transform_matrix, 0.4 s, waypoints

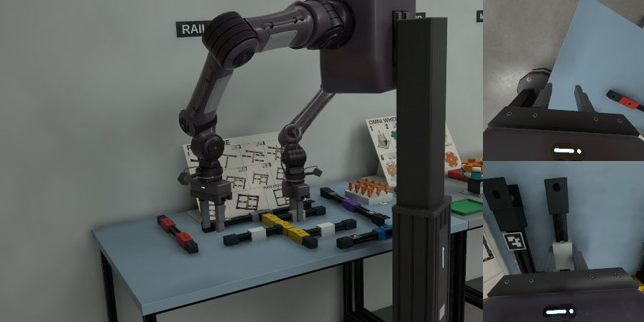R 354 -119 14, 0 -1 -100, -88 48 0, 30. L 300 395 152, 0 0 -100, 98 -17 0, 44. Base. Camera -555 1413 602, 58 -79 -21, -81 -58 -6
right matrix: -0.482 -0.876 -0.004 0.354 -0.876 0.482 -0.007 -0.119 0.008 0.001 -1.000 0.014; gripper: 0.030
left matrix: 0.173 0.985 0.004 0.300 0.985 -0.173 -0.002 0.395 -0.002 0.004 -1.000 0.152; gripper: 0.044
base: 0.000 0.000 0.000

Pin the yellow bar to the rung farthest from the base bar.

right matrix: -0.481 -0.876 -0.004 0.354 -0.876 0.481 -0.006 -0.120 0.007 0.001 -1.000 0.017; gripper: 0.044
left matrix: 0.173 0.985 0.003 0.300 0.985 -0.173 -0.002 0.395 -0.001 0.004 -1.000 0.151
